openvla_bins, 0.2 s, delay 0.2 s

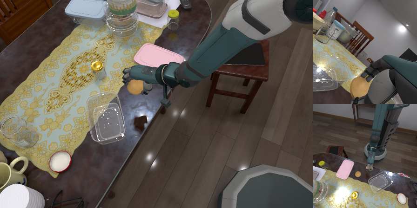R -74 -61 855, -31 36 88, -83 -55 -7, 51, tips 15 12 124, 21 77 125, 4 78 126. Camera 840, -4 -51 -86

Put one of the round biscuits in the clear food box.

103 135 112 111 141 120 95 128 128 128 128 128 128 128 128 128
